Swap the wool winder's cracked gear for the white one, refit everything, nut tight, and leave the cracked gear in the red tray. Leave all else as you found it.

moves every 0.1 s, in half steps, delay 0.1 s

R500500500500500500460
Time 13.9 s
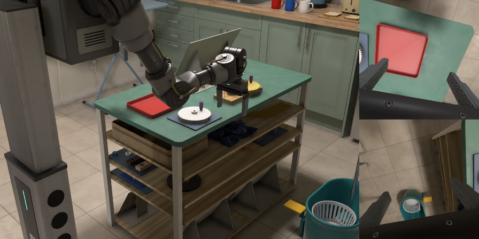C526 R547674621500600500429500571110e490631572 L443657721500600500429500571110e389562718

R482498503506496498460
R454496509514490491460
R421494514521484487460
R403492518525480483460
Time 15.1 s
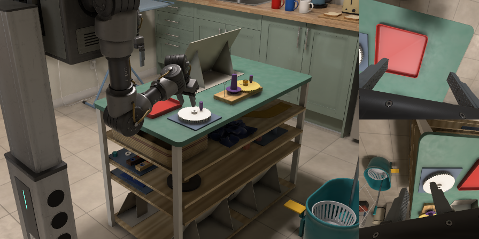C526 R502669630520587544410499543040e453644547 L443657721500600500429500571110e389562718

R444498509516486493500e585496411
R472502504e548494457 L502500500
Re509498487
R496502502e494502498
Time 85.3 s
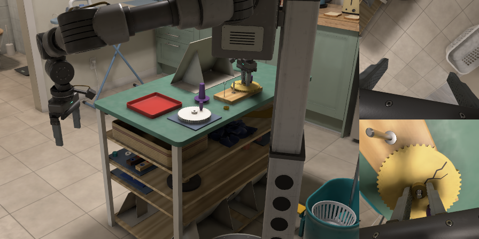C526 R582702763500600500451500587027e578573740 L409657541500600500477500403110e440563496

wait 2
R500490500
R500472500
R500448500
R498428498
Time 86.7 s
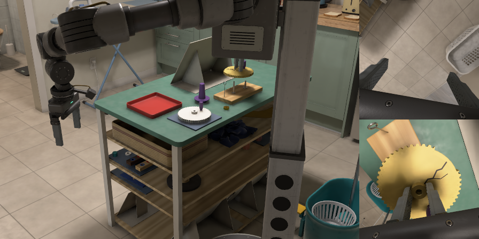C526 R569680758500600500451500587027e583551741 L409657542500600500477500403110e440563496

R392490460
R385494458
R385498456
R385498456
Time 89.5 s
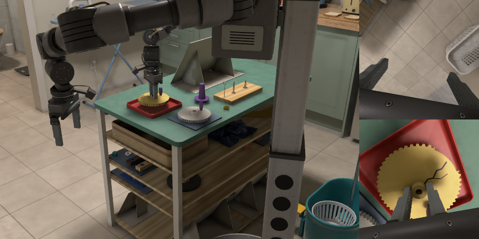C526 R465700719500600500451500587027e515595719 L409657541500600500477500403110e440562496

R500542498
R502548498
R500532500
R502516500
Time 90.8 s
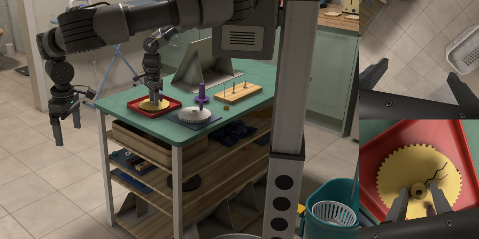C526 R465708719500600500451500587040e512600713 L409657541500600500477500403110e440562496

R500458500
R500432502
R502420500
R510426495
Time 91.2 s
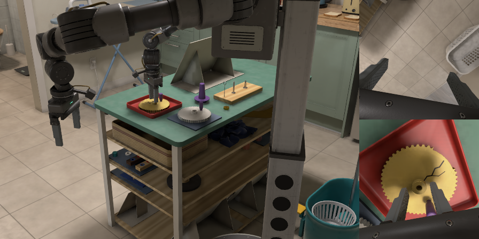C526 R465702719500600500451500587040e515596718 L409657541500600500477500403110e440562496

R521440485
R537456474
R550468463
R565476452
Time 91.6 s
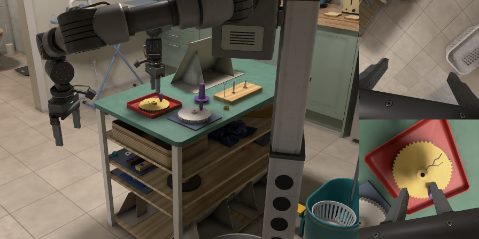C526 R468690716500600500451500587040e521590725 L409657541500600500477500403110e440562496

R579484443
R591490437
R596496432
R598500430
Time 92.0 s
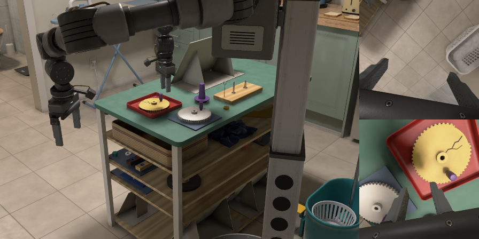C526 R482686706500600500451500587040e531589730 L409657541500600500477500403110e440562496

R598504430
R594508433
R589514437
R575522446
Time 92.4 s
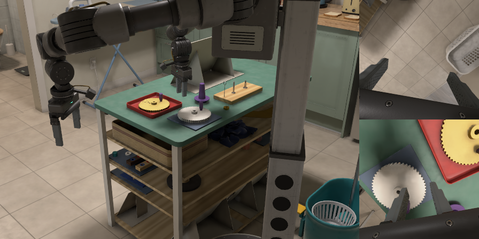C526 R501687693500600500451500587040e540591732 L409657541500600500477500403110e440562496

R558530459
R537528476
R515518489
hold
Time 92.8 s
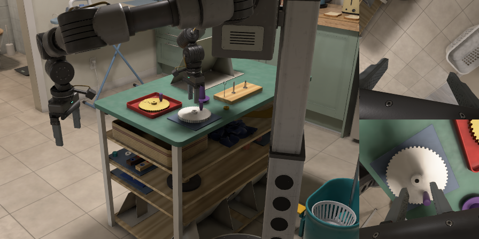C526 R512691685500600500451500587040e544595731 L410657541500600500477500403110e440562496

hold
hold
R500518498
R502540498e495516490
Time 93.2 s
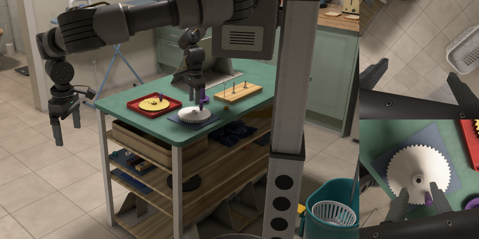C526 R513692685500600500451500587040e545595731 L409657541500600500477500403110e440562496

R502554498
R500552500
R500542500
R502532500
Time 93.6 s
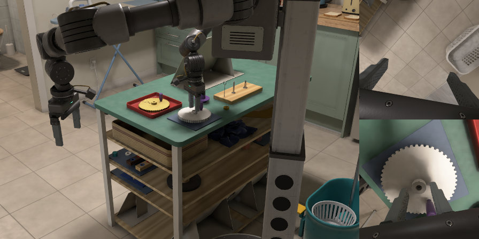C526 R513702684500600500451500587040e544599729 L409657541500600500477500403110e440563496

R502518500
hold
hold
hold
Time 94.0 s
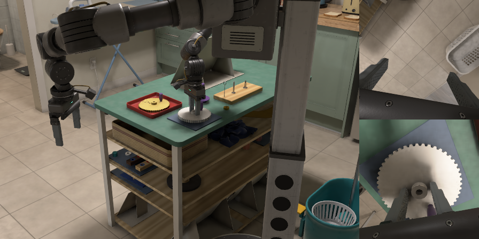C526 R513705684500600500451500587040e545601727 L409657541500600500477500403110e440563496

R500500500500500500460
hold
hold
hold
hold
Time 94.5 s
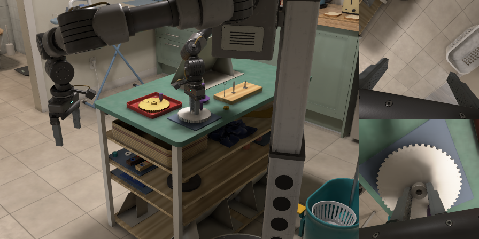C526 R513705684500600500451500587027e545601727 L409657541500600500477500403110e440563496

hold
R500488500
R500470500
R500446502
R504430506
R511424511
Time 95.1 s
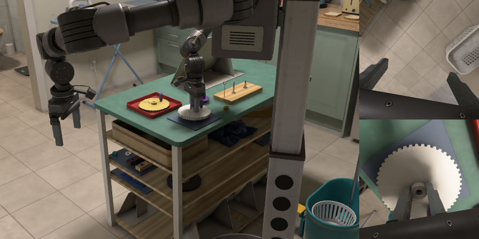C526 R513700685500600500451500587027e545599729 L409657541500600500477500403110e440563496

R519428519
R526436529500502498500
R534446538
R543454550
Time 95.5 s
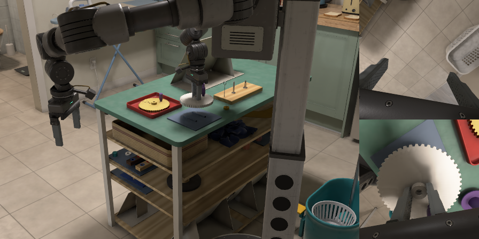C526 R516687688500600500451500587027e548590734 L409657541500600500477500403110e440563496

R553462559500500500500
R564468571
R571476578
R577484586
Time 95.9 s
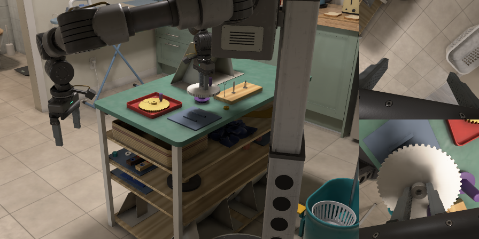C526 R525679698500600500452500587027e560578740 L409657541500600500477500403110e440563496

R581492592
R586494597
R586496597
R586496597500502500500
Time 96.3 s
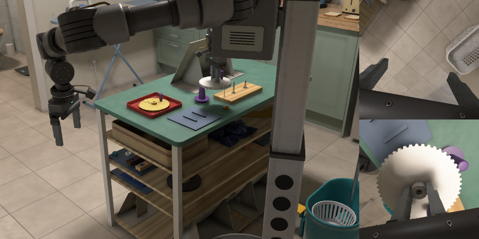C526 R540678715500600500451500587027e575563742 L409657541500600500477500403110e440563496

R586498595
R588498597
R586500595
R583502593
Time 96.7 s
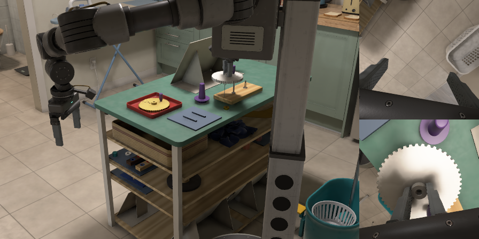C526 R556678734500600499452501588027e582551742 L409657541500600500477500403110e440563496

R581508590
R575514582
R566520574502502500500
R554530561
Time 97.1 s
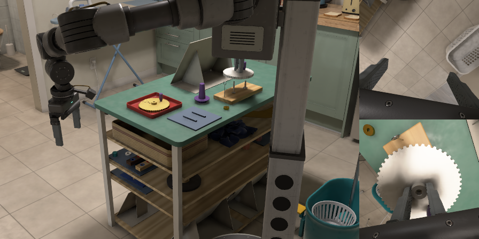C526 R572679751500600499452501588027e584548741 L409657541500600500477500403110e440563496

R545538550
R532544536
R521544521
R509536510
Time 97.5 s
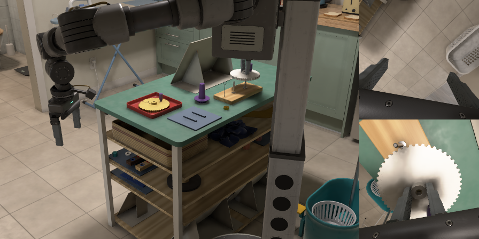C526 R581686761500600500453500588027e582556741 L409657541500600500477500403110e440563496

R504518502
hold
hold
hold
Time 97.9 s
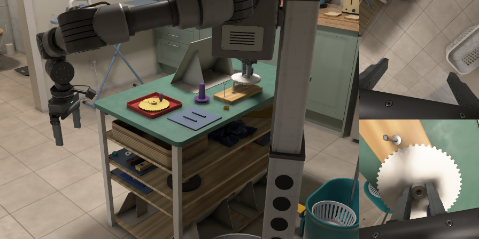C526 R582691762500600500453500588027e581561741 L409657542500600500477500403110e440563496

R500500500
R498502502
R498504502
R500504500
